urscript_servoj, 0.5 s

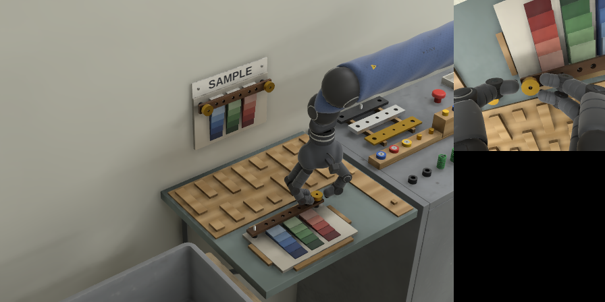R joints 134 33 -115 119 -74 33 110, 632 -131 36, -1 0 -100, 46 89 0, 31, tips 0 -28 158, 15 26 160, -15 25 160. Torso joints 429. Base. Camera -318 1038 1225, 61 -55 -57, -67 -74 0
servoj([2.3439, 0.5756, -1.9996, 2.0761, -1.2858, 0.5686, 1.9136])
rq_move(203)
set_thumb([0.000, -0.028, 0.158])
set_index([0.015, 0.026, 0.160])
set_middle([-0.015, 0.025, 0.160])
set_torso([0.429])
set_base([0.000, 0.000, 0.0000])

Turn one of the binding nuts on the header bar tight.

servoj([2.3821, 0.5596, -2.0530, 2.0797, -1.2370, 0.5793, 0.9803])
set_index([0.015, 0.027, 0.160])
set_middle([-0.015, 0.026, 0.160])
set_torso([0.430])
